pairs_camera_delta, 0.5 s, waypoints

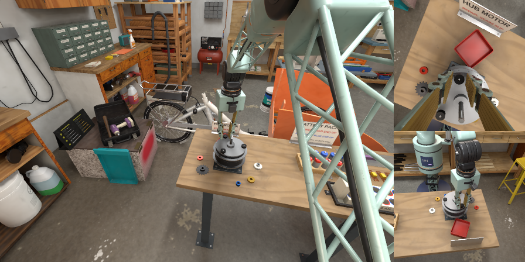R 154 16 947, 0 80 61, 99 -7 8, 35. Base. Camera 732, 0 -80 -60

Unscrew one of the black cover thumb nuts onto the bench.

position x=+0 y=+0 z=+0 rotation rx=+0.0 ry=+36.9 rz=+27.9 | base forward=+0 left=+0 turn_left=+0.0
